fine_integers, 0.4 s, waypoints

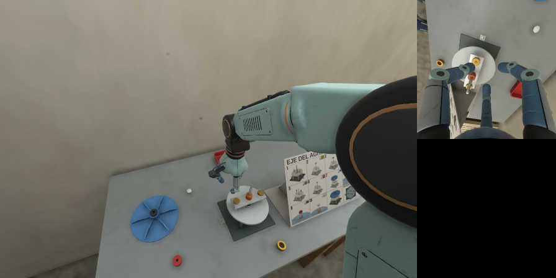R 426 73 224, 1 0 -100, 100 3 1, 49, tips 0 -32 146, 28 16 147, -28 16 146. Base. Camera 58 200 721, 79 -9 -61, -12 -99 0
42594,7275,22384,21883,22452,171,4881,0,-3223,14605,2797,1636,14675,-2814,1642,14638,0,0,0

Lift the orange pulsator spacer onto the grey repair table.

42049,-250,22722,24843,19012,53,4890,0,-3209,14603,2807,1714,14684,-2751,1621,14646,-1,1,0
